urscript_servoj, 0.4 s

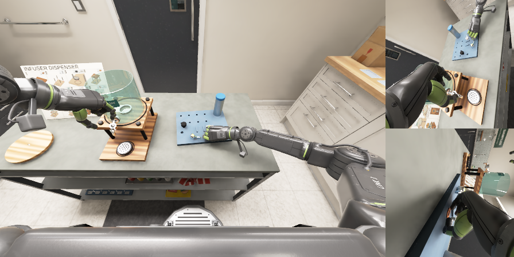R joints 55 46 -86 93 104 -14 -107, 527 -97 18, 74 21 -64, -27 96 1, 12, tips 16 28 105, 18 66 106, 6 44 72, -10 40 64, -21 39 58. L joints 53 85 -33 129 93 -70 -5, 382 298 279, 12 13 -98, -70 71 1, 27, tips 15 -18 125, 16 -76 125, 6 -44 74, -10 -40 66, -21 -39 60. Torso joints 456. Base. Head 0 52. Camera 97 2 599, 62 0 -78, 0 -100 0
servoj([0.9589, 0.8096, -1.5050, 1.6179, 1.8160, -0.2379, -1.8749]) # right
rq_move(222) # right
set_thumb([0.016, 0.028, 0.105]) # right
set_index([0.018, 0.066, 0.106]) # right
set_middle([0.006, 0.044, 0.072]) # right
set_ring([-0.010, 0.040, 0.064]) # right
set_little([-0.021, 0.039, 0.058]) # right
servoj([0.9215, 1.4903, -0.5757, 2.2515, 1.6204, -1.2247, -0.0834]) # left
rq_move(185) # left
set_thumb([0.015, -0.018, 0.125]) # left
set_index([0.016, -0.076, 0.125]) # left
set_middle([0.006, -0.044, 0.074]) # left
set_ring([-0.010, -0.040, 0.066]) # left
set_little([-0.021, -0.039, 0.060]) # left
set_torso([0.456])
set_base([0.000, 0.000, 0.0000])
set_head([0.0005, 0.8995])

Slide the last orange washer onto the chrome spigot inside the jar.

servoj([0.9650, 0.8137, -1.5133, 1.6208, 1.8080, -0.2409, -1.8641]) # right
rq_move(232) # right
set_thumb([0.017, 0.029, 0.105]) # right
set_index([0.018, 0.062, 0.106]) # right
set_middle([0.006, 0.044, 0.066]) # right
set_ring([-0.010, 0.040, 0.060]) # right
set_little([-0.021, 0.040, 0.054]) # right
servoj([0.9226, 1.4878, -0.5755, 2.2508, 1.6193, -1.2274, -0.0824]) # left
set_thumb([0.015, -0.018, 0.124]) # left
set_index([0.015, -0.076, 0.125]) # left
set_middle([0.006, -0.044, 0.075]) # left
set_head([0.0003, 0.8980])
